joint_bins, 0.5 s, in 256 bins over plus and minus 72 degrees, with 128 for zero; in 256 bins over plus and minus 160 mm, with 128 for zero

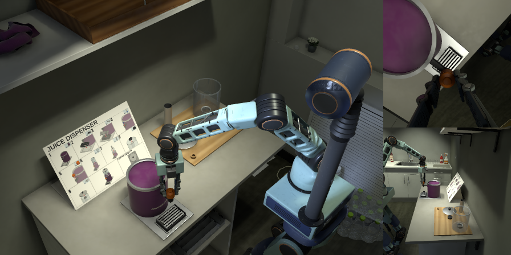R joints -76 36 -34 94 23 58 67, 358 408 1002, 0 0 -100, -54 -84 0, 32. Torso joints 395. Base. Camera -401 1052 2245, 52 -52 -68, -69 -72 2

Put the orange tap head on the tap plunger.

115 135 108 127 143 134 206 88 127 128 128 128
